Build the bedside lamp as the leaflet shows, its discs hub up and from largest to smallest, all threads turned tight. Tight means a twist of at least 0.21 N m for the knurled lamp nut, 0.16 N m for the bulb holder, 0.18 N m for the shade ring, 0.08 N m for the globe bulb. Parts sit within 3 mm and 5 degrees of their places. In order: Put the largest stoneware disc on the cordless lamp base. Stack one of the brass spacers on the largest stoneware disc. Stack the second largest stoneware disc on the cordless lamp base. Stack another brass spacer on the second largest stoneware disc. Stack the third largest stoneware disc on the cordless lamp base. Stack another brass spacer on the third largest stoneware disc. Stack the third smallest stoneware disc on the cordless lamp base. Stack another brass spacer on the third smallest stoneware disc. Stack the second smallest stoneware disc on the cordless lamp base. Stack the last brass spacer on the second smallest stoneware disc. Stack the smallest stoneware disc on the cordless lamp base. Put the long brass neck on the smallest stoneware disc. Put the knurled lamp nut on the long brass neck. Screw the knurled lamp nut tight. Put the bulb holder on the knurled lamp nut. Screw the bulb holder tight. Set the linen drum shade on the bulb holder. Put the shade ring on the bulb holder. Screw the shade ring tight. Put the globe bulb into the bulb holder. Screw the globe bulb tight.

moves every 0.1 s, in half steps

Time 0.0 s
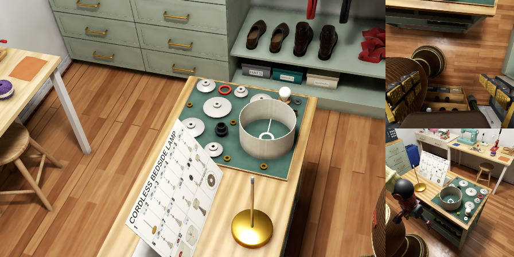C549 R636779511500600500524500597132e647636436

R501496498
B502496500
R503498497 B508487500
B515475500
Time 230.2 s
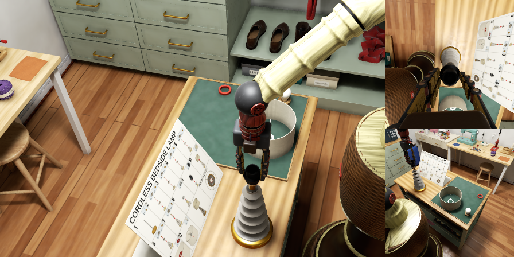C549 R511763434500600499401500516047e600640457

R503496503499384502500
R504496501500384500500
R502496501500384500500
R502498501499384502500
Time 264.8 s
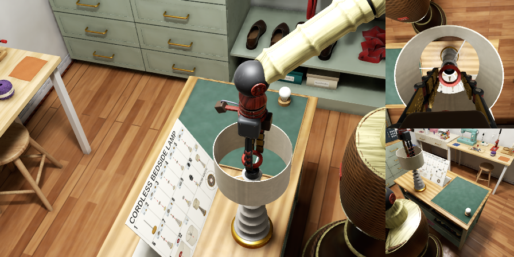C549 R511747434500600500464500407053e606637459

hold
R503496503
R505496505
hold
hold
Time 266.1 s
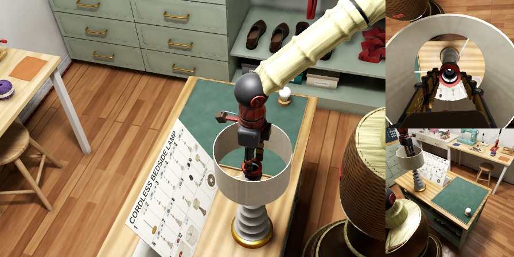C549 R511757434500600500464500407053e602638458

R503516503
R501508502
hold
R501498502
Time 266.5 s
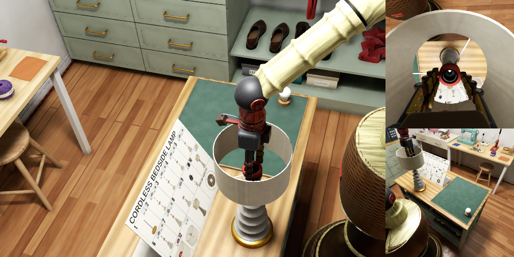C549 R511759434500600500464500407053e601639458

hold
R501498502
hold
R501500502
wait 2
R501500502500526500500
R501500502500558500500
R501498502500588500500
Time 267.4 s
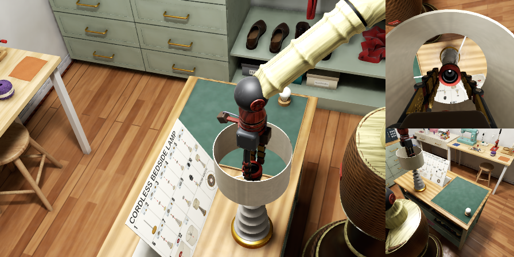C549 R511759434500600500448500415053e601639457

R502498501500606500500
R502496501500616500500
R502496501500618500500
R501496502502618501500
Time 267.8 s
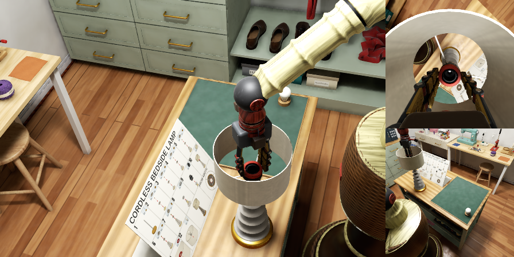C549 R511759434501600500403501476053e601639457

R501496502502616501500
R500496500501616502500
R499496502499618502500
R499494502499618502500
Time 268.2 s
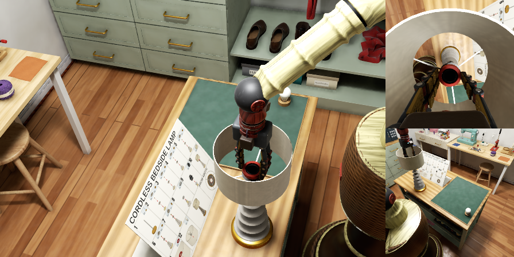C549 R511760434501600500417500556053e601639457

R498494501500618500500
R498494501502616501500
R498494501501616502500
R499494502501618502500
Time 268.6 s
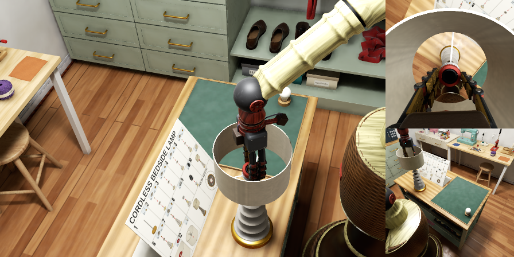C549 R511760434501600500485500599053e600639457

R499494502499618502500
R497494503500618500500
R499494504502618501500
R499494502502618501500
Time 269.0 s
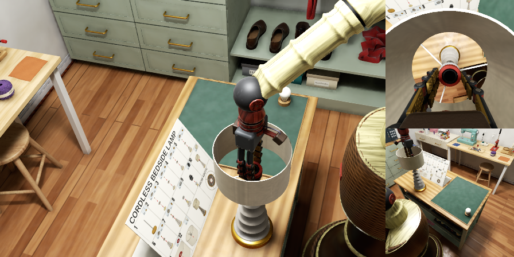C549 R511760434501600499563500578053e600639458

R499494502502616501500
R499494504502616501500
R499494504502618501500
R501494502502618501500
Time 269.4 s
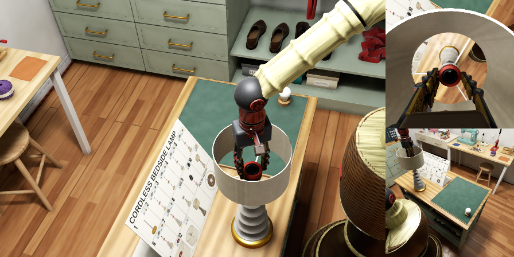C549 R511760434500600499600500506053e601639458

R501494502502618501500
R501494502502616501500
R499494504501612498509
R499494504500594500500
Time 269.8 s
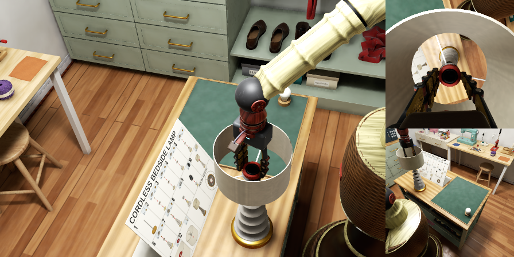C549 R511760434500600500573500431053e601639458

R501494504500570500500
R501494502500538500500
R501494502500516500500
R501494502
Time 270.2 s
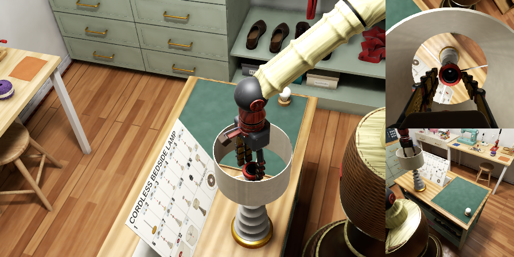C549 R511760434500600499546499411061e601639458

hold
hold
hold
hold
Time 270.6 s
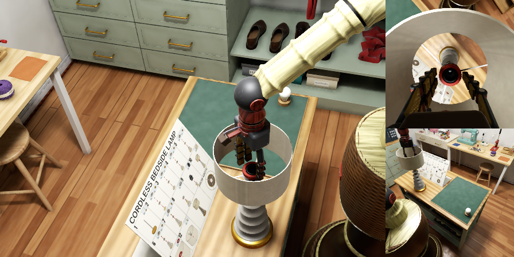C549 R511760434500600499546499411062e601639458

R503496503500470500500
R503496503500436500500
R504496501499406502500
R504498501499388502500
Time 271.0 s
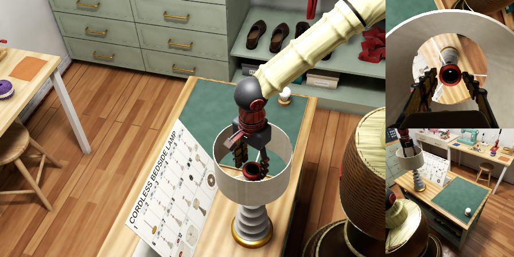C549 R511760434500600500577500436062e601639458

R504496501499378502500
R504496501500376500500
R504496501500376500500
R504498501498376499500
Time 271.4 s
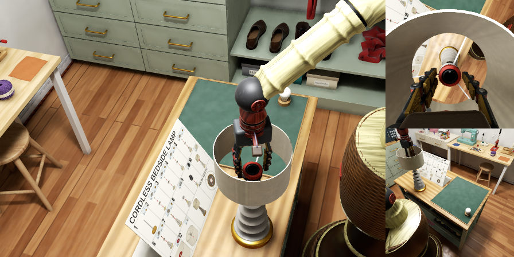C549 R511760434500600500598500518062e601639457

R504496501498376499500
R503496503499376502500
R501496502499376502500
R504496501500376500500
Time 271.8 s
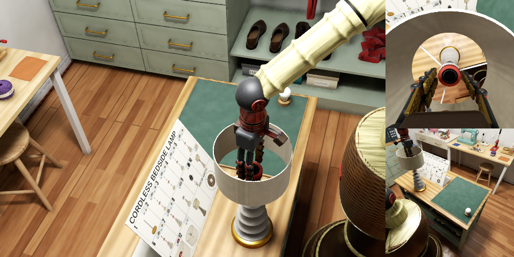C549 R511760434500600500548500588062e601639458

R502496501500376500500
R502496501498376501500
R503496503498376501500
R503496503500376500500
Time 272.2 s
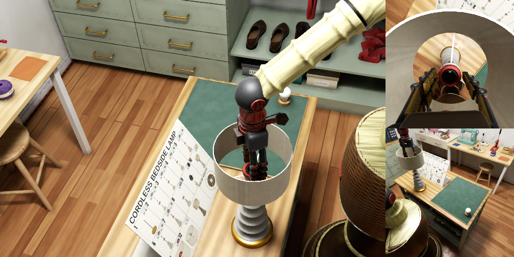C549 R511760434500600499462501593062e601639458

R503496503500376500500
R502498501499376502500
R502498501499376502500
R504496501499376502500
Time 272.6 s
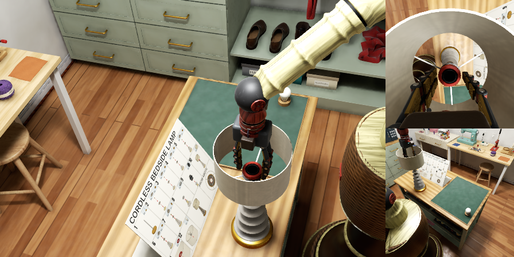C549 R511760434500600500404500529062e601639457

R503494503500376500500
R503496503500376500500
R504498501498376501500
R504498501498376501500
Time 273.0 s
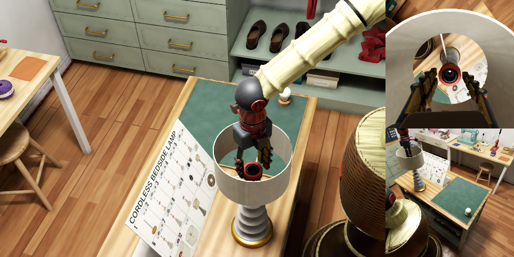C549 R511760434500600500417500444062e601639458

R503496503499376502500
R501496502500380500488
R502496501500400500500
R502496501500428500500
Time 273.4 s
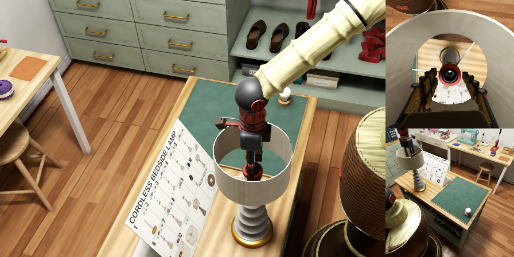C549 R511760434500600500485500401062e601639457

R504496501499460502500
hold
hold
hold
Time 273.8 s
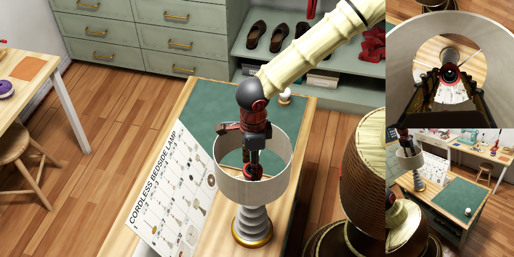C549 R511760434500600500502500400054e602639458

hold
R503496503500500500496
hold
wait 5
R503496503500530500500
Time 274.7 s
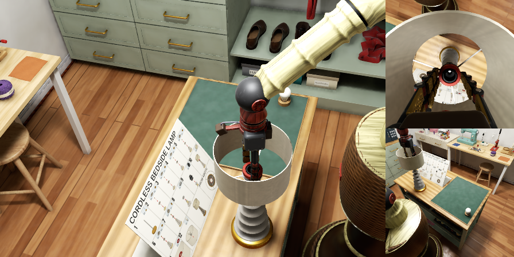C549 R511760434500600500501500400053e602639458

R503496503500562500500
R503496503501594498500
R503496503501612498500
R503496503500622500500
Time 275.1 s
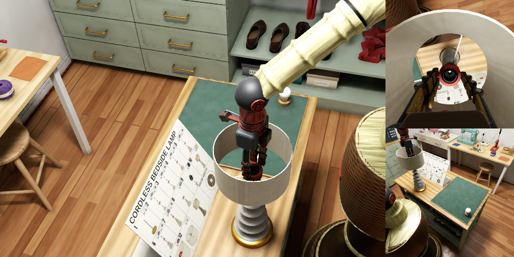C549 R511760434500600500436500423053e601639458

R503496503500624500500
R503496503501624498500
R503496503501624498500
R503496503502624499500
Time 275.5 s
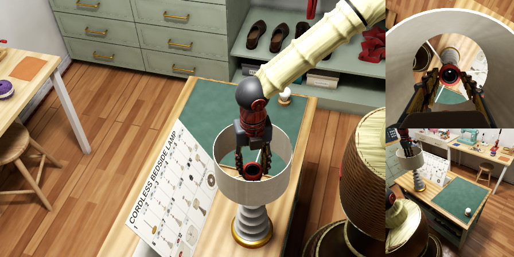C549 R511760434500600499400500501053e602639458

R503496503502624499500
R503496503501624498500
R503496503501624498500
R503496503501626498500
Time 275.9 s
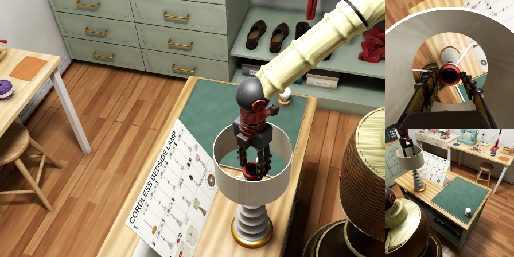C549 R512760434500600500437500578053e602639458

R503496503501626498500
R503496503500624500500
R503496503500624500500
R503496503500624500500
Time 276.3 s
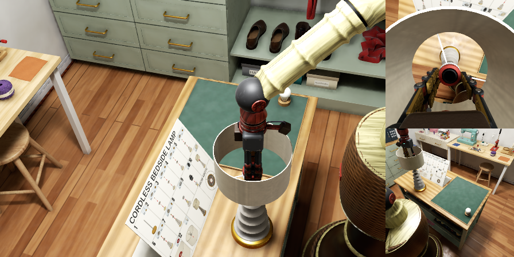C549 R512760434500600500522500598053e601639458

R503496503500624500500
R503496503500624500500
R503496503501624498500
R503496503501624498500
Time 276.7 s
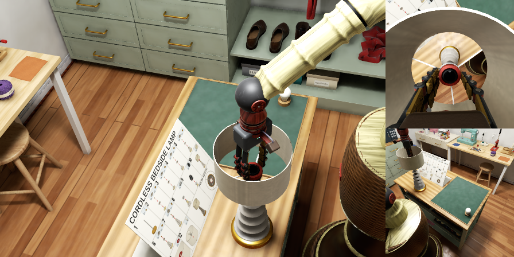C549 R511760434500600499589500545053e601639458

R503496503501624498500
R503496503502624499500
R503496503502624499500
R503498503502626499500
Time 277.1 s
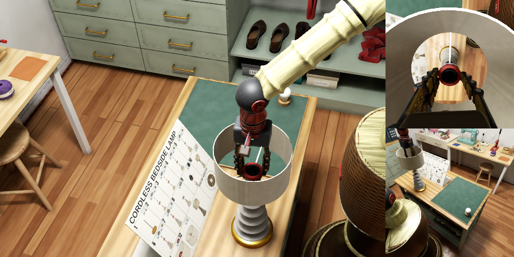C549 R511760434500600500591500459053e601639458

R503498503501622498510
R505496504501600498500
R505496504501572498500
R503496503501540498500
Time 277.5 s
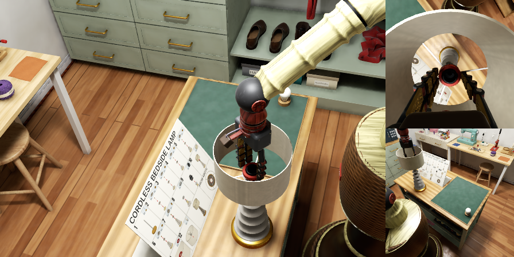C549 R512760434500600500548500412058e601639458

hold
R502498501
hold
hold
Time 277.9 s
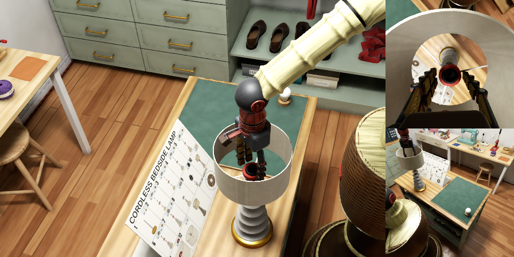C549 R511760434500600500546500411063e601639457

hold
hold
R504496501499470502500
R504496501499438502500
R504496501500406500500
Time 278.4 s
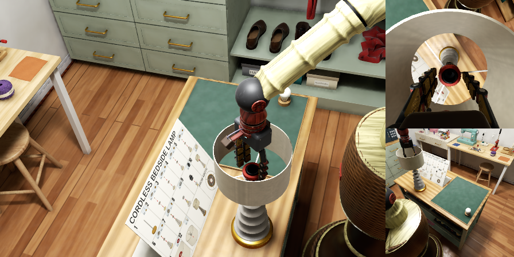C549 R512760434500600500563500423063e601639458

R501496502500388500500
R501498502500378500500
R503498503498376501500
R504496501498376501500
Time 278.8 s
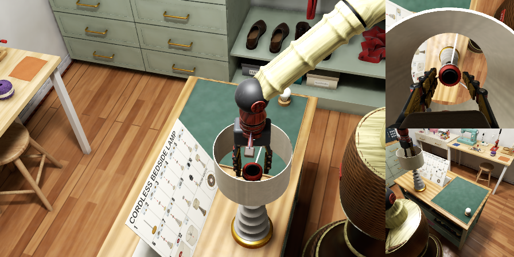C549 R511761434500600500600500495063e601639457

R504494501499376502500
R504496501500376500500
R503498503500376500500
R501498502500376500500
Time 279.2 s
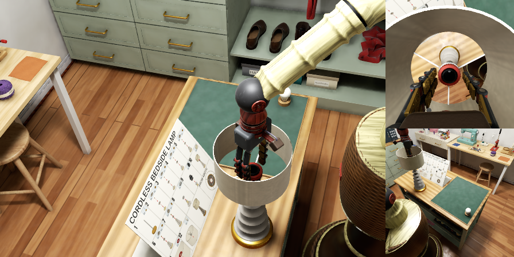C549 R512760434500600500575500567063e601639457

R501496502499376502500
R504496501499376502500
R504496501500376500500
R504496501500374500500
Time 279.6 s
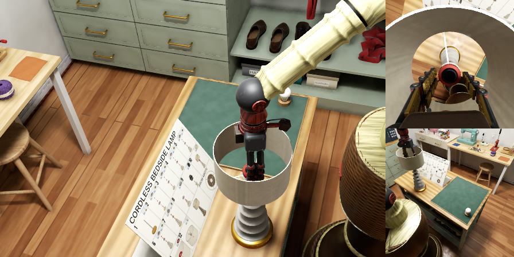C549 R512760434500600500484500599063e601639457

R501496502500374500500
R501498502498376499500
R501498502498376499500
R504496501499376502500
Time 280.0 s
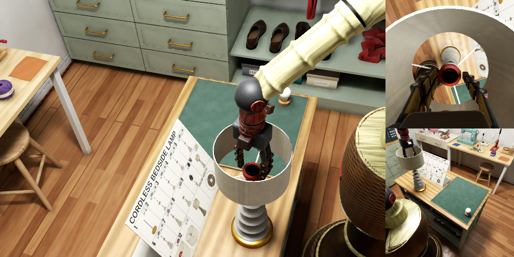C549 R511761434501600500413501550063e601639457

R504496501499376502500
R504496501499376502500
R501496502500376500500
R501496502500376500500
